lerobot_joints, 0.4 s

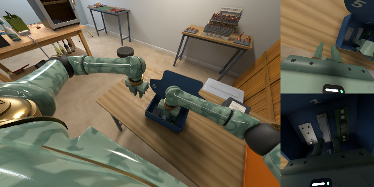R joints 72 7 -94 81 96 -96 110, 432 18 42, 0 -1 -100, -6 -100 1, 31. L joints 74 50 -78 121 104 -109 102, 418 202 161, 12 -1 -99, -4 -100 0, 26. Torso joints 361. Base. Camera 125 35 591, 55 29 -78, 46 -89 0
{"right_j1.pos": 71.8, "right_j2.pos": 6.8, "right_j3.pos": -94.0, "right_j4.pos": 81.0, "right_j5.pos": 96.0, "right_j6.pos": -96.3, "right_j7.pos": 109.8, "right_grip.pos": 28, "left_j1.pos": 73.9, "left_j2.pos": 50.1, "left_j3.pos": -78.3, "left_j4.pos": 121.1, "left_j5.pos": 104.1, "left_j6.pos": -109.0, "left_j7.pos": 101.8, "left_grip.pos": 24, "t1.pos": 361.0, "forward.pos": 0.0, "left.pos": 0.0, "turn_left.pos": 0.0}

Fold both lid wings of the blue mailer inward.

{"right_j1.pos": 79.9, "right_j2.pos": 10.6, "right_j3.pos": -91.8, "right_j4.pos": 91.4, "right_j5.pos": 106.5, "right_j6.pos": -104.0, "right_j7.pos": 117.3, "right_grip.pos": 26, "left_j1.pos": 73.8, "left_j2.pos": 50.1, "left_j3.pos": -78.3, "left_j4.pos": 121.1, "left_j5.pos": 104.1, "left_j6.pos": -109.0, "left_j7.pos": 101.8, "left_grip.pos": 24, "t1.pos": 361.4, "forward.pos": 0.0, "left.pos": 0.0, "turn_left.pos": 0.0}
